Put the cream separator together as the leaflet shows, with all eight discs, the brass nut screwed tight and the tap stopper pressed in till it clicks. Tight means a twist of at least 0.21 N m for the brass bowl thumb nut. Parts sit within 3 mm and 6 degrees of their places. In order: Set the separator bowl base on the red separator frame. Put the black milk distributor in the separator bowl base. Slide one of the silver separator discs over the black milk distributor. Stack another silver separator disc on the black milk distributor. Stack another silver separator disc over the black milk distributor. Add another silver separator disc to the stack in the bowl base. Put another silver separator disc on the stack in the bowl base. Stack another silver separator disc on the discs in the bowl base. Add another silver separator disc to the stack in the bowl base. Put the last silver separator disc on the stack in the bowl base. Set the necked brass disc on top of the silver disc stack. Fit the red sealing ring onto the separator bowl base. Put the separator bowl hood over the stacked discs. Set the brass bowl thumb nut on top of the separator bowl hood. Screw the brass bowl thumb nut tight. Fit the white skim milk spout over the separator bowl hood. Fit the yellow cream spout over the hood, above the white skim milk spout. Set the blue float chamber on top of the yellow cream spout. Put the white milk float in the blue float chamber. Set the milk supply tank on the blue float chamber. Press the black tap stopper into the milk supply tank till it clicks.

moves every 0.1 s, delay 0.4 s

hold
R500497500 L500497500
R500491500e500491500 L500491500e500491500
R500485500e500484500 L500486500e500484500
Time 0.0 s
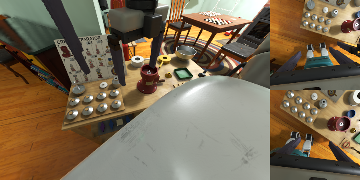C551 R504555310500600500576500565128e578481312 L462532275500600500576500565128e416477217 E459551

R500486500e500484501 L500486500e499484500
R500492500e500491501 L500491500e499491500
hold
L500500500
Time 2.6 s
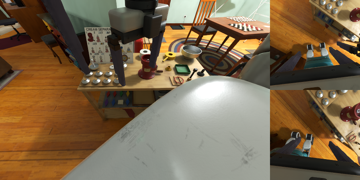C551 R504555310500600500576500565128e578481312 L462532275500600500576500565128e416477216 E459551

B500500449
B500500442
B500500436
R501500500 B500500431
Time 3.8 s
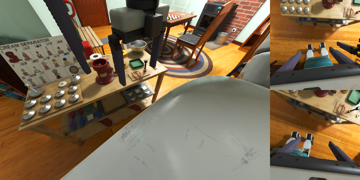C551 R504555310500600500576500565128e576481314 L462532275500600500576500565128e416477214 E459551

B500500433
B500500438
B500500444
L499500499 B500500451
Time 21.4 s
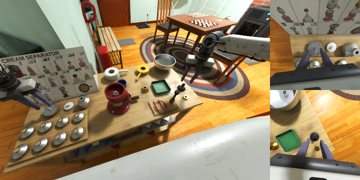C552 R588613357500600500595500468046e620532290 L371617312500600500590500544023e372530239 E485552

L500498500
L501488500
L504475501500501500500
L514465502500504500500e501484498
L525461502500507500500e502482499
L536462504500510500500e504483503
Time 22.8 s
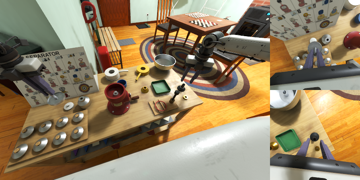C552 R588614357500600500595500468046e620532290 L400589315500600500599500515013e375518243 E485552

L552486506500518499500e523490524
L553487506500518500500e526490525
L553488506500517500500e528492525
L553490506500515499500e531492524
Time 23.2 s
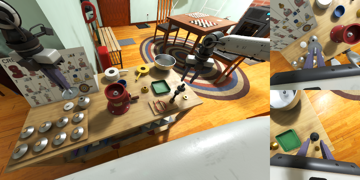C552 R588614357500600500595500468046e620532290 L423581317500600500599500487013e382513252 E485552

L553491506500514499500
L552493506500512500500
L549497506501510500500
L540503505501506499500
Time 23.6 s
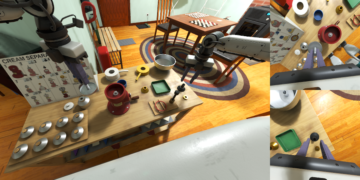C552 R588614357500600500595500468046e620532290 L449575320500600500591500458013e398507266 E485552

L528506503500503499500
L513504502
L503501501
L500500500
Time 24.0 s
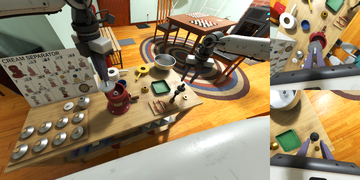C552 R588614357500600500595500468046e620532290 L469574322499600500584500446013e410506274 E485552

hold
R500502500 L500501500
R499508500 L499504500
R498516500 L499509500
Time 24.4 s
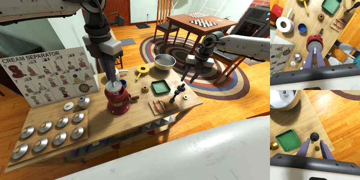C552 R588614357500600500595500468046e620532290 L474575323500600500583500444013e415508277 E485552

R499523501 L500513500
R500525501 L500515500
R500522500 L500512501501500500500
R500516500 L500508500501497500500e500500500
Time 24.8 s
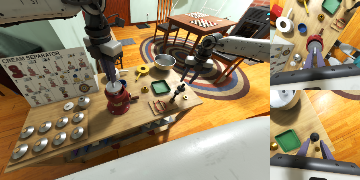C552 R588616357500600500595500468046e620533290 L474577323500600500583500445013e415508277 E485552

R500508500 L500504500500481500500e502495499
L500504500500465500500e503494499
L500504500500458500500e503494499
L500504500500456500500e503494499
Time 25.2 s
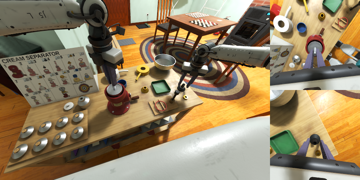C552 R588626357500600500595500468046e619536292 L474582323500600500584500445013e415511277 E485552

L500504500500456500500e502494498
L500504500500456500500e503493498
L500503500500456499500e503492498
L500502500500456499500
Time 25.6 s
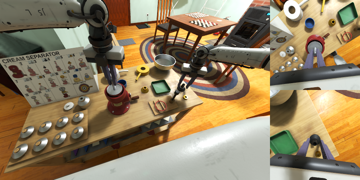C552 R588627357500600500595500468046e618536293 L474583324500600500600500502013e416507277 E485552

L500500500500456500500
L500500500500459500500
L500501500500476500500
L500503500500495500500
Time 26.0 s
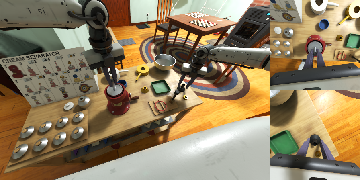C552 R588628357500600500595500468046e618536292 L474584323500600500582500557013e417505276 E485552

L500506500500503500500
L500508500500504500500
hold
hold
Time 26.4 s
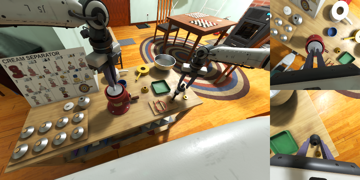C552 R588628357500600500595500468046e618536292 L474584323500600500548500587013e418502275 E485552

hold
R500500500500500500465 L500501500500501500540
L500501500500501500540
L500501500500500500540
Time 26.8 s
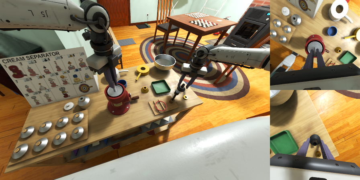C552 R588628357500600500595500468046e618536292 L474586323500600500552500585013e418503276 E485552

L500501500500500500540
L500501500500500500540
L500500500500500500540
L500500500500500500521
hold
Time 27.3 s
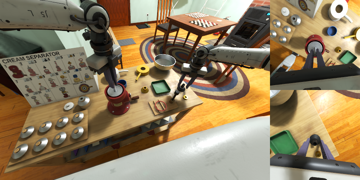C552 R588628357500600500595500468046e618536292 L474586323500600500553500585013e418503276 E485552

hold
hold
R499494500 L499493500
R498482500 L498481499e500489494
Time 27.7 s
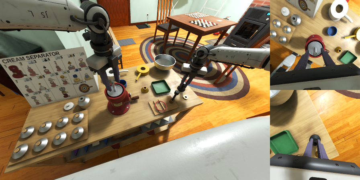C552 R588628357500600500595500468019e618536292 L474586323500600500553500585053e418503276 E485552

R493470498 L490472495
R485461495 L478468490
R476458492 L467475486
R468461490e495487505 L458490482499501500500
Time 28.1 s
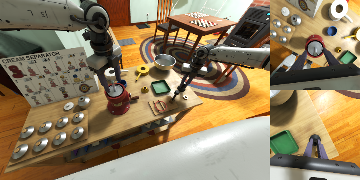C552 R588626357500600500595500468019e619535292 L474584323500600500553500585072e418501274 E485552

R462465489e491486509 L454504481
R459468488e489485510 L454514481
R457471487 L456521482500501500500
R456473487 L458525482e469512476
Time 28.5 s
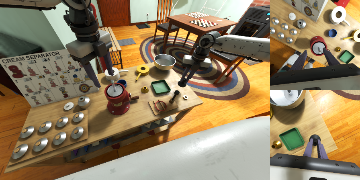C552 R581611355500600501595500468019e620532291 L465573319500600501553499585072e410497268 E485552

R455475487 L461530483e473513478
R454477487 L464533485499501501500
R453478486 L466537486
R453479486 L469540487500501500500
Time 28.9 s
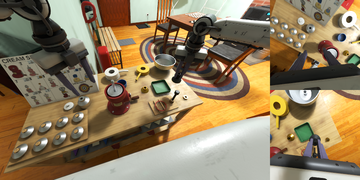C552 R564596350501600501595500467019e615525295 L445578311500600501554499584072e393500257 E485552

R452480486 L474543489
R452481486 L480545492
R452482486e465484513 L487541495
R452483486e463483511 L493533497e496520501
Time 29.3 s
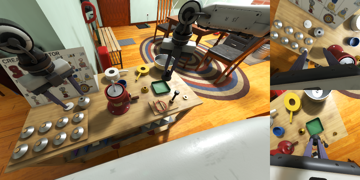C552 R543586344501600501595499467019e605520302 L428593304500600500555500584072e382508248 E485552

R451484486e461487510 L496522498
R451485486e459488508
R451486486e458488505 L500501500
R450487485e457488502
